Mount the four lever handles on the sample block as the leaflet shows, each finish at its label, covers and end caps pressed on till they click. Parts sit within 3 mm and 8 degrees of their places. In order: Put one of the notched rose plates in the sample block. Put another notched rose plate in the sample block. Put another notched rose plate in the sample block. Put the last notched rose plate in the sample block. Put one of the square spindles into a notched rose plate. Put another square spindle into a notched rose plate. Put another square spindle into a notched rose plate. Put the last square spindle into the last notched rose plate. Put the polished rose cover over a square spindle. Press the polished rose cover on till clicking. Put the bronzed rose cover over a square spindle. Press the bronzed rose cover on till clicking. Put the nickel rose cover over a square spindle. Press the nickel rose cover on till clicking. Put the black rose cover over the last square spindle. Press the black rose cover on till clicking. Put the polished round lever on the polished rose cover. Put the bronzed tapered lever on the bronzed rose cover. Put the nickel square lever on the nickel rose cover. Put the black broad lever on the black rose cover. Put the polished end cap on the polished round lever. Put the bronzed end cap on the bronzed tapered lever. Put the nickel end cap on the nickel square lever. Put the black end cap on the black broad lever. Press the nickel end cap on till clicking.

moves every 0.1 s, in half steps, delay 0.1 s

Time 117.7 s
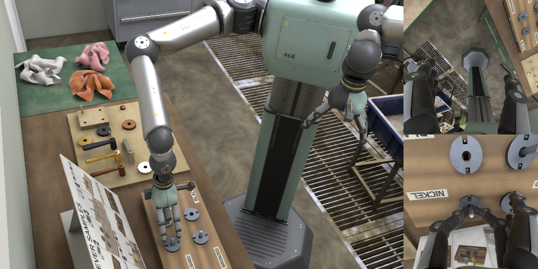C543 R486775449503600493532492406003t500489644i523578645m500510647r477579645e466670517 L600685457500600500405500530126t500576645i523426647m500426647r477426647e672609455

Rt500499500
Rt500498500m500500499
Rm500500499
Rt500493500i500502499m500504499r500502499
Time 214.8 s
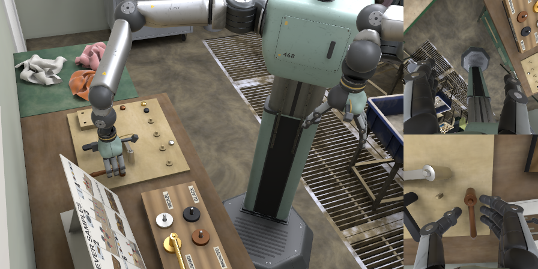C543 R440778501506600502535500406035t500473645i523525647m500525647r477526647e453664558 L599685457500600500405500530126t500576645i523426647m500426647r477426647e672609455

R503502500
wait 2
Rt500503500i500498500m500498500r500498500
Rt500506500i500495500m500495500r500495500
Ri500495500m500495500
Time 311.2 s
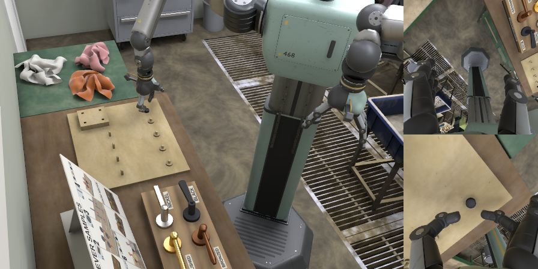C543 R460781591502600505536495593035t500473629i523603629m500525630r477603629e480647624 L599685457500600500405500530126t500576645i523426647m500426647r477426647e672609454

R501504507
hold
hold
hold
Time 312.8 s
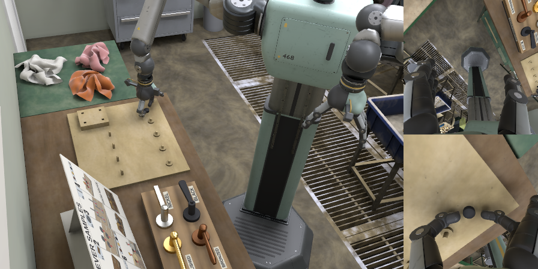C543 R460789591502600505536495593035t500473629i523603629m500525630r477603629e477651622 L599685457500600500405500530126t500576645i523426647m500426647r477426647e672610455

hold
hold
R503498500t500502500m500498500
Rt500505500m500495500
hold
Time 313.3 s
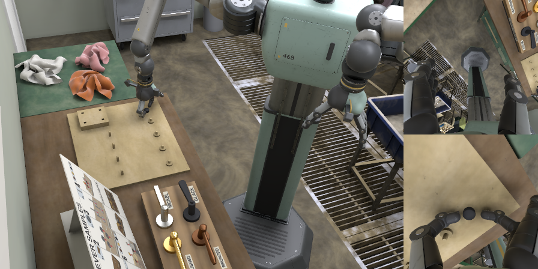C543 R460789591502600505536495593034t500473629i523603629m500525630r477603629e477652621 L599685457500600500405500530126t500576645i523426647m500426647r477426647e672610455

Rt500504500m500495500
Rt500503500m500495500
Rt500503500m500495500
Rt500503499m500495500
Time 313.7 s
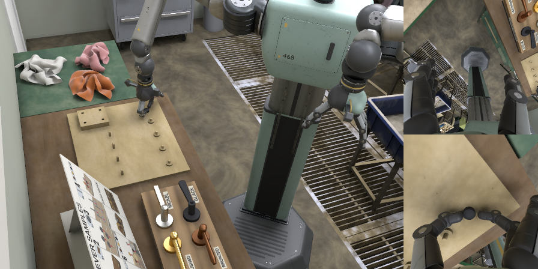C543 R460789591502600505536495593024t500477629i523603629m500519630r477603629e477652621 L599685457500600500405500530126t500576645i523426647m500426647r477426647e672610455

Rt500504499m500495500
Rt500499500m500499500
Rt500504498i500497502m500493496r500497502
Rt500508495i500494505m500486491r500494505
Rt500512493i500494505m500482488r500494505
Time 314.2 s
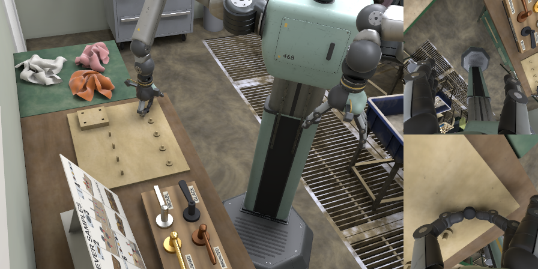C543 R460789591502600505536495593018t500479629i523602630m500515631r477602630e477652621 L599685457500600500405500530126t500576645i523426647m500426647r477426647e672610455

Ri500494505m500483489r500494505
Rt500513493i500494505m500481489r500494505
Ri500493505r500493505
Ri500493504r500493504
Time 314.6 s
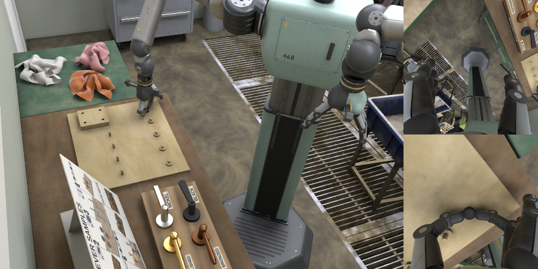C543 R460789591502600505536495593017t500480629i523595636m500514630r477595636e477652621 L599685457500600500405500530126t500576645i523426647m500426647r477426647e672610455

Ri500493504r500493504
Ri500493504r500493504
R503492500i500493504r500493504
R503482497i500493504r500493504
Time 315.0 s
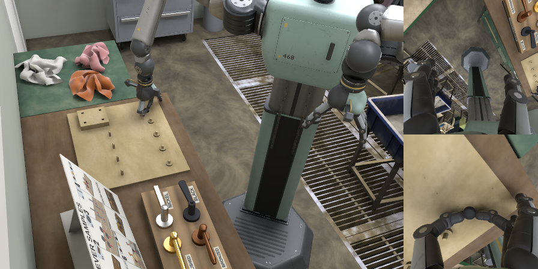C543 R460789591502600505536495593017t500480629i523585641m500514630r477585642e477652621 L599685457500600500405500530126t500576645i523426647m500426647r477426647e672610455

R511468481
R520458458500502500500i500496502r500496502
R529456431e494498492
R534460414499500498500e483508483
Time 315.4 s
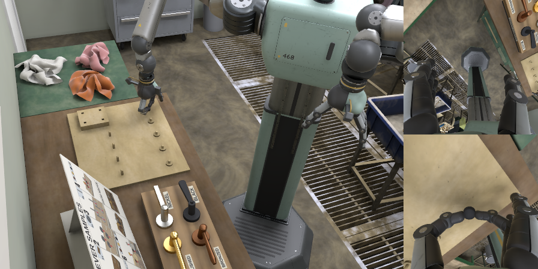C543 R463782585502600505537495593017t500480629i523579645m500514630r477579645e478649622 L599685458500600500405500530126t500576645i523426647m500426647r477426647e672610455

R536464407e476512476
R538468403497500500500
R538472403
R538474403497500500500
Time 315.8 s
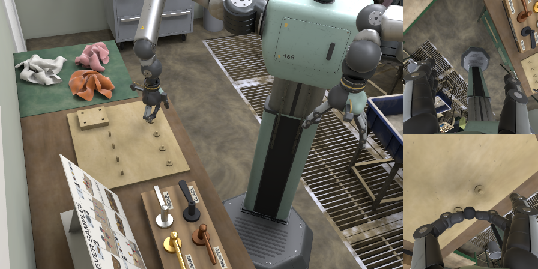C543 R470774564502600503537496593017t500480629i523579645m500514630r477578645e473651617 L599685457500600500405500530126t500576645i523426647m500426647r477426647e672610455

R539474402496500498500
R539474399
R539476402499500498500
R541476401497500500500
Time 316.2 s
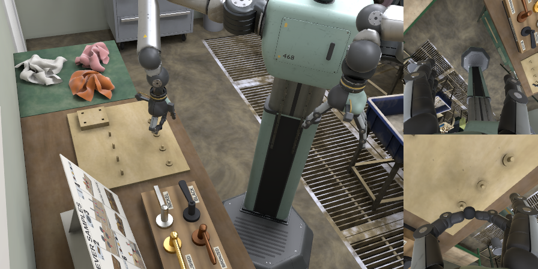C543 R478769542503600502537497593017t500480629i523578645m500514630r477578645e463656604 L599685457500600500405500530126t500576645i523426647m500426647r477426647e672610455

R540478403497500500500
R540478403496500498500
R541478401
R541478401
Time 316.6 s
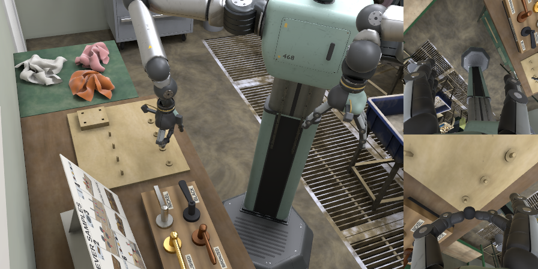C543 R485764521504600500537499593017t500480629i523578645m500514630r477578645e455661584 L599685457500600500405500530126t500576645i523426647m500426647r477426647e672610455

R539480399497500500500e488508386
R539480402
R538480403497500500500
R542482402
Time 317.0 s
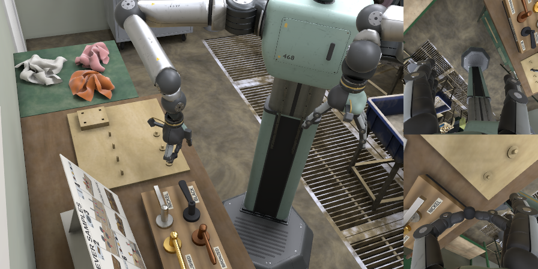C543 R493760499504600499537500593017t500480629i523578645m500514630r477578645e453663559 L599685457500600500405500530126t500576645i523426647m500426647r477426647e672610455

R540484403496500498500
R541484401
R540486403497500500500e531488398
R539488405497500500500e535474403
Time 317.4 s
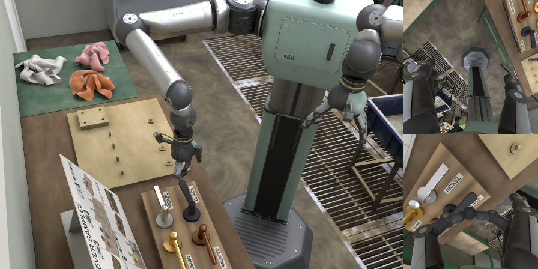C543 R501757477505600497537501593017t500480629i523578645m500514630r477578645e456665538 L599685457500600500405500530126t500576645i523426647m500426647r477426647e672610455

R533490420
R525496442497500500500
R518500462
R511502478
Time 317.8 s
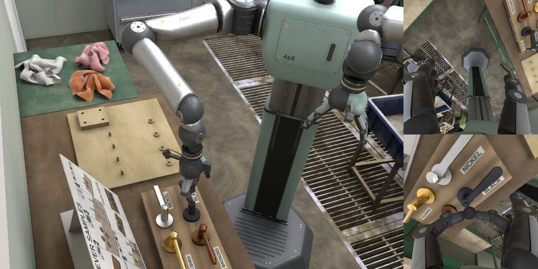C543 R507756460505600496537502593017t500480629i523578645m500514630r477578645e463661520 L600685457500600501405500530126t500576645i523426647m500426647r477426647e672610455

R506502488
R503502495
hold
hold
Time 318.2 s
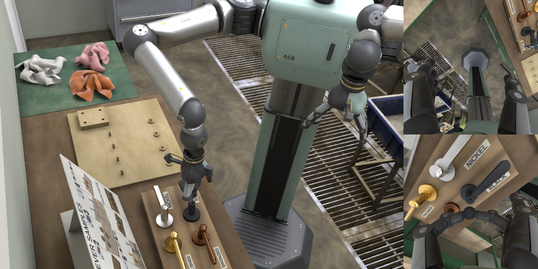C543 R508757458506600495537502593017t500480629i523578645m500514630r477578645e465662517 L599685457500600500405500530126t500576645i523426647m500426647r477426647e672610455

hold
hold
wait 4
R498518507496500498500t500512493i500499500m500480487
R495536509493500495500
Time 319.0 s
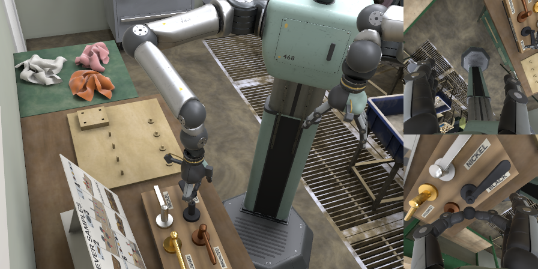C543 R508757457506600495537503593017t500480629i523578645m500514630r477578645e465662517 L600685457500600501405500530126t500576645i523426647m500426647r477426647e672610455

R496538508
R498526501
R503518500
R504512499
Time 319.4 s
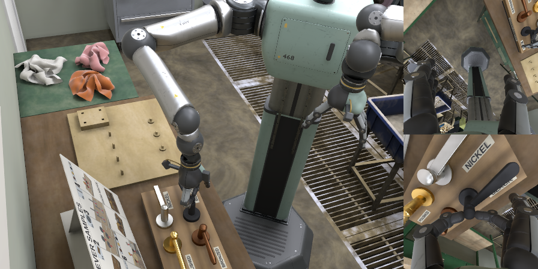C543 R507765458508599493537504593017t500480629i523577645m500514630r477578645e464666520 L599685457500600500405500530126t500576645i523426647m500426647r477426647e672610455

R504506499
R501504502
hold
hold
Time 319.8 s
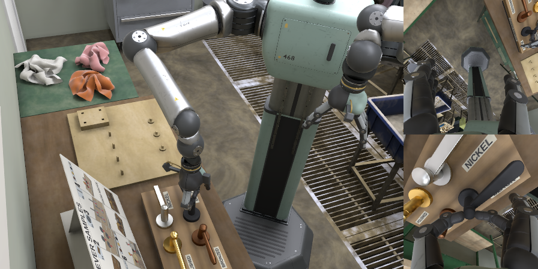C543 R508767458508599492537504593017t500480629i523577645m500514630r477578645e464667519 L600685457500600501405500530126t500576645i523426647m500426647r477426647e672610455

R501500502
hold
hold
R501504502
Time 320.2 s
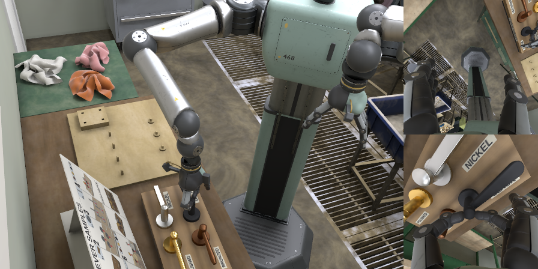C543 R508767458508599492537504593017t500480629i523577645m500514630r477578645e464667519 L600685457500600500405500530126t500576645i523426647m500426647r477426647e672610455

R501510502
R501514502
R501518502
R501518502500500500500
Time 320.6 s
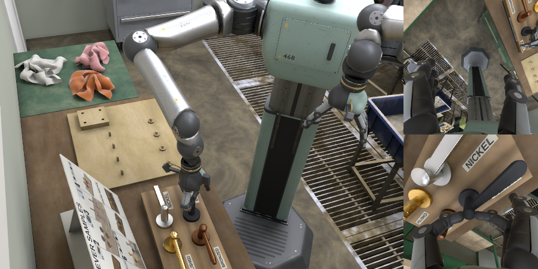C543 R508767458508599492537505593017t500479628i523577645m500514629r477578645e464668519 L600685458500600500405500530126t500576645i523426647m500426647r477426647e672610455

Rt500513494m500482490
hold
hold
R498514507
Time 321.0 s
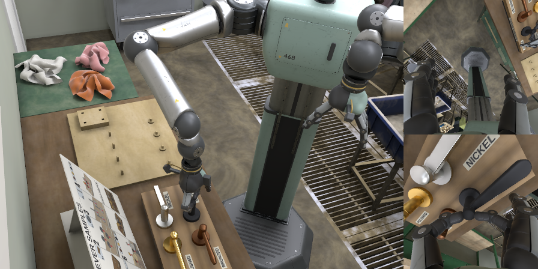C543 R508768457508599491537505593017t500479628i523577645m500514628r477578645e464668519 L600685457500600500405500530126t500576645i523426647m500426647r477426647e672610455

hold
R498512507
R498506507
R498498507t500511496m500486494
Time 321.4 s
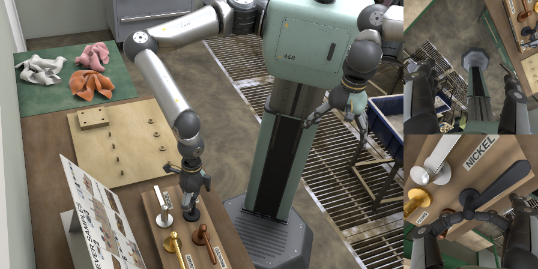C543 R508768457508599491537505593017t500479628i523577645m500514628r477578645e464668519 L600685457500600500405500530126t500576645i523426647m500426647r477426647e672610455

R499498506t500504499m500495498
Rt500499500m500499499
Rm500500499
Rt500498500m500500499
Rt500498500m500501500
